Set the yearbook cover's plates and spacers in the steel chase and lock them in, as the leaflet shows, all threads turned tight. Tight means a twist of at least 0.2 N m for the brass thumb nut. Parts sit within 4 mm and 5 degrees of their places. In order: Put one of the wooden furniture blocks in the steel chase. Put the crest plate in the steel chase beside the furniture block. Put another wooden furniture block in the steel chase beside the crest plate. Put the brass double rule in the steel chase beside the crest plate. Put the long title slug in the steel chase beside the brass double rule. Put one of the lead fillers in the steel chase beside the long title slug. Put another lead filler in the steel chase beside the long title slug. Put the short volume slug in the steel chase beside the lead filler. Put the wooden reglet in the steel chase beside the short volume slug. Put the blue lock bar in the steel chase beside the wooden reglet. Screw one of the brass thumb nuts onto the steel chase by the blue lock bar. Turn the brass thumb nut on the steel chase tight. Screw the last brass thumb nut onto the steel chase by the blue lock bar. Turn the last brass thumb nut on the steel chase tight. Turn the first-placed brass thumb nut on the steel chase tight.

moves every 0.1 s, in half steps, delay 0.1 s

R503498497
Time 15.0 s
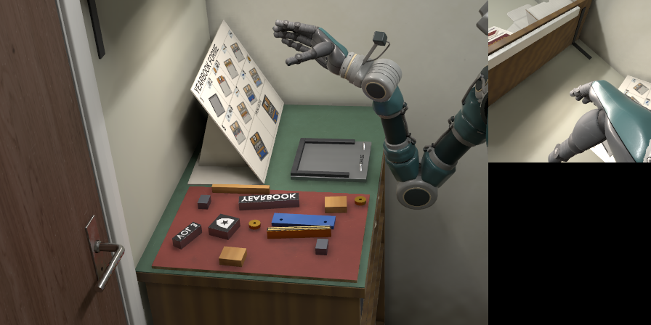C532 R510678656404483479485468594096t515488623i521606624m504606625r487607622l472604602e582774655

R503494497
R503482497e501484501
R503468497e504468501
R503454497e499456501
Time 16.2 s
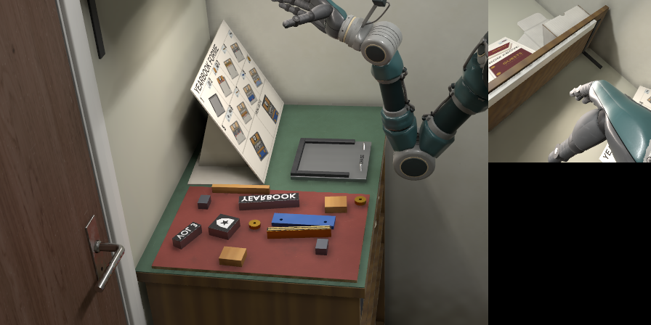C532 R510655656404483479485468594096t515488623i521606624m504606625r487607622l472604602e581752655

hold
hold
hold
hold
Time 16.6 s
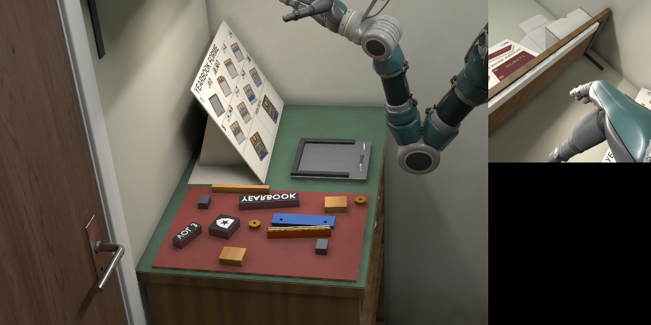C532 R510654656404483479485468594096t515488623i521606624m504606625r487607622l472604602e583750654

hold
B499501500
B492505503
B479513507
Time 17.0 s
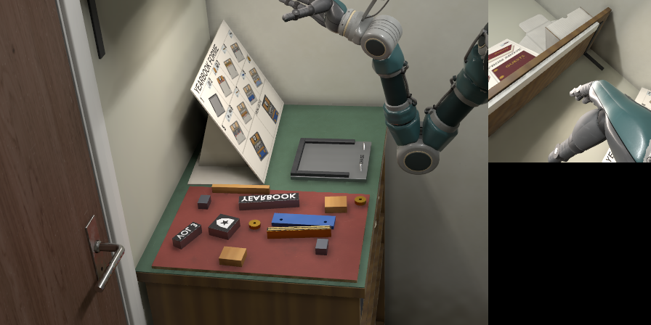C532 R510654655404483479485468594096t515488623i521606624m504606625r487607622l472604602e583750654

B467520510
B462524511
B466521510
B478514507
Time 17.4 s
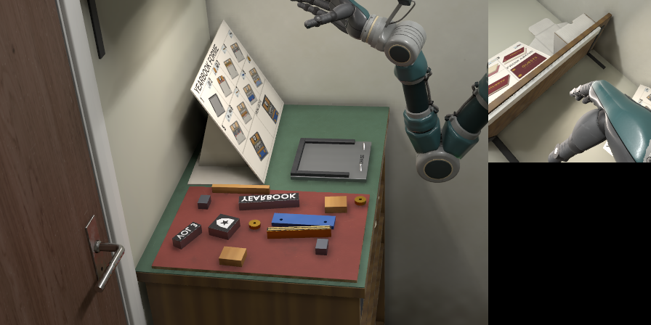C532 R524653639405482476482468593096t515488623i521606624m504606625r487607622l472604602e595750642

hold
hold
hold
hold
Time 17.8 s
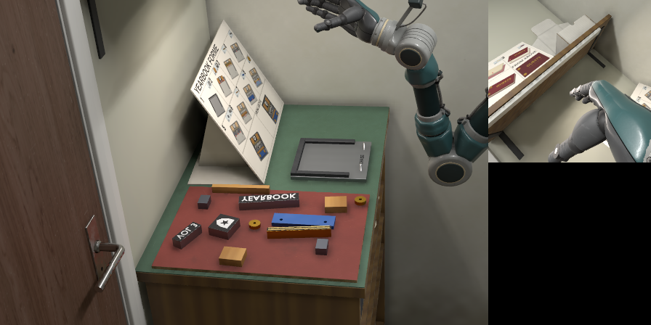C532 R523654640405483476482469593096t515488623i521606624m504606625r487607622l472604602e597750641

hold
hold
hold
hold
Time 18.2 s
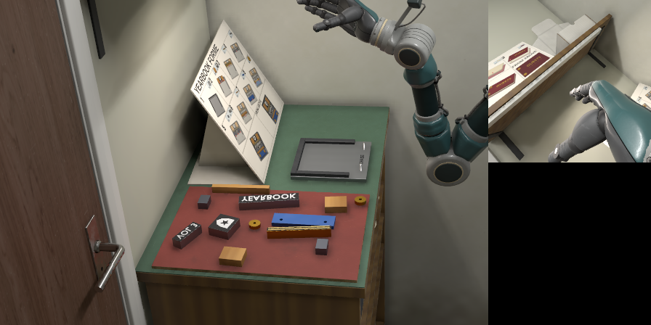C532 R524653639405483475482468593096t515488623i521606624m504606625r487607622l472604602e596750640

hold
R501500493501498499500
R495502479507496496500
R486508457514492488500e494490519
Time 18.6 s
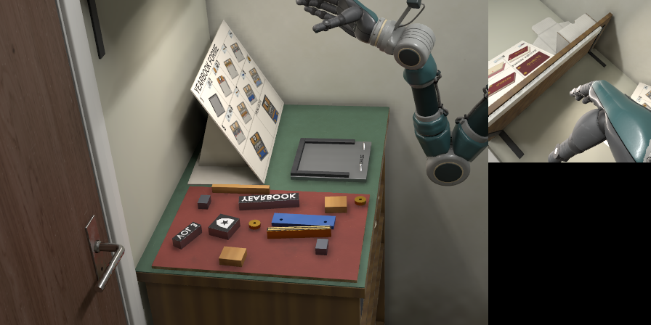C532 R523654637405485474480467592096t515488623i521606624m504606625r487607622l472604602e596749641

R475520436521486481500e488482533
R469534416530482474500e484476543
R467552403540480466500e483470550
R470572398548478460500e483462559
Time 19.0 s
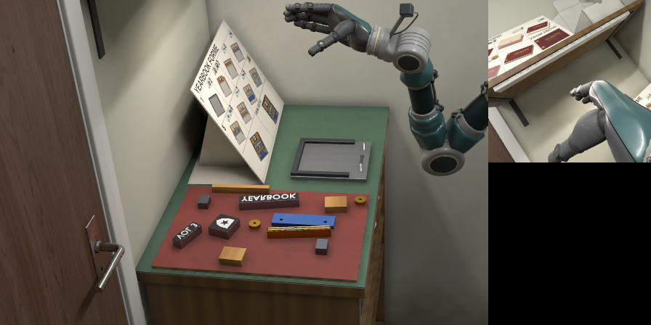C532 R516662620408509462462454580096t515488623i521606624m504606625r487607622l472604602e593745649

R477598402556478452500e485454566
R486624416565478446500e487448570
R498646438570480443500e492444570
R510660469574484438500e497442571
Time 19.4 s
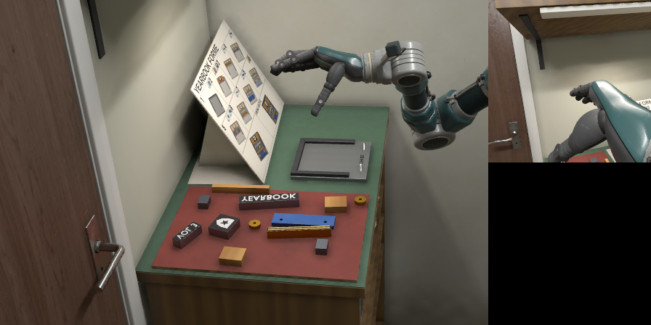C532 R513690603427559465432444548096t515488623i521606624m504606625r487607622l472604602e590735662

R526664502576488437500e499438568
R538658533573490437500e505440565
R549644559569494438500e509442561
R556624575563496441500e512446552
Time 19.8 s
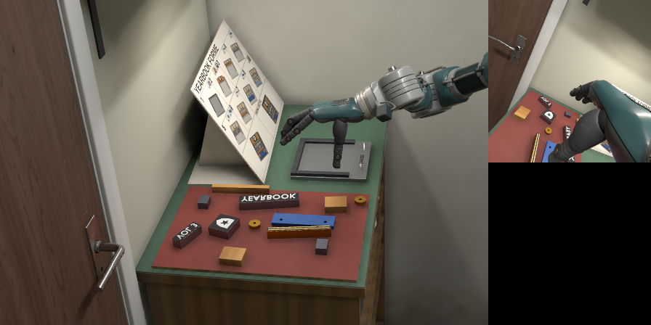C532 R522725610464593504408464516096t515488623i521606624m504606625r487607622l472604602e591722675

R559602580556498446500e514452543
R555578576547500453500e514460535
R549554565537502463500e512468528
R538536550526502472500e509478520
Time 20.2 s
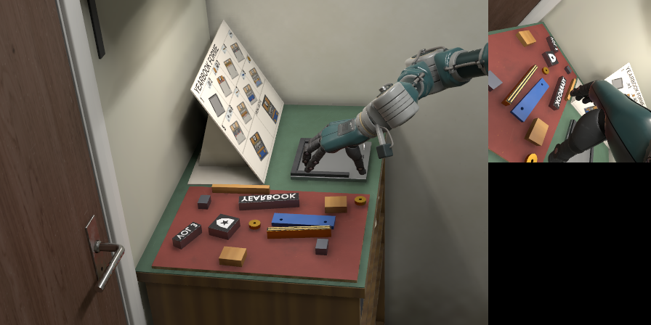C532 R534744628497592538401493508096t515488623i521606624m504606625r487607622l472604602e594714683

R524518528515500484500e506486511
R510506510507500493500
hold
hold
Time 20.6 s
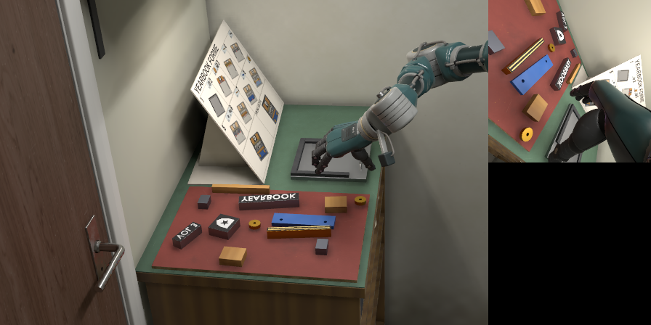C532 R537746633504589545400500508096t515488623i521606624m504606625r487607622l472604602e595712685

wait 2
R501498496
R503498494
hold
R503498497
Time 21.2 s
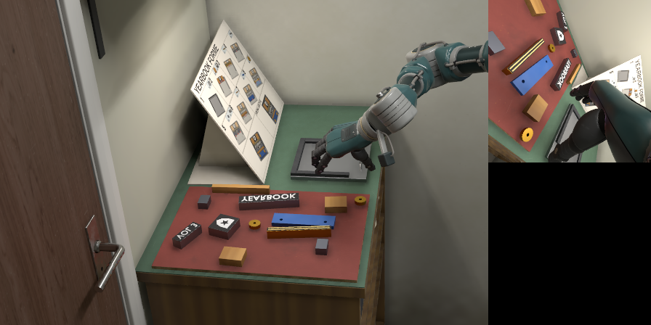C532 R537746632504589545400500508096t515488623i521606624m504606625r487607622l472604602e594712684

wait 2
Rm500499500
Ri498500500m500488501r500494501l500499501
Ri496500500m500457488r500467498l502482507
Ri495500500m501443464r502439474l505451500
